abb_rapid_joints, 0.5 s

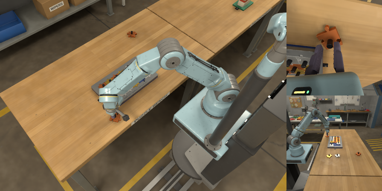R joints -52 44 7 91 -22 54 26, 375 470 41, 0 -1 -100, -36 93 -1, 26. Torso joints 502. Base. Camera -117 735 1060, 39 -38 -84, -68 -73 1
MoveAbsJ [-51.5,43.8,7.4,90.5,-21.7,54.3,26.3], vmax, fine, tool0;
g_MoveTo 26.4;
Set_torso [502.5];
Set_base [0.0,0.0,0.0];

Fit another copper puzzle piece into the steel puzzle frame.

MoveAbsJ [-51.2,44.8,7.3,91.4,-21.3,52.1,26.9], vmax, fine, tool0;
Set_base [0.0,0.2,0.0];
